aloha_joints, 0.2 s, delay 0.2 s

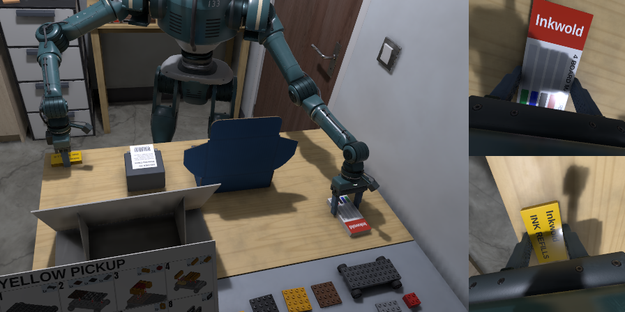R joints 53 54 -72 80 71 -75 -88, 479 -366 13, -1 -1 -100, 92 39 -2, 48. L joints 45 34 4 34 22 -71 -7, 549 583 16, 23 11 -97, 39 -92 -1, 76. Torso joints 426. Base. Camera 1403 157 926, -75 3 -66, -6 99 12
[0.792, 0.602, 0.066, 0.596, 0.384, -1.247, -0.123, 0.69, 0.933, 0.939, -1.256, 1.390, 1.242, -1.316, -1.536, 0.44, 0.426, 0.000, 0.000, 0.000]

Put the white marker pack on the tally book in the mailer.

[0.740, 0.628, 0.084, 0.791, 0.402, -1.392, -0.091, 0.57, 0.972, 0.979, -1.231, 1.467, 1.263, -1.384, -1.507, 0.31, 0.426, 0.000, 0.000, 0.000]
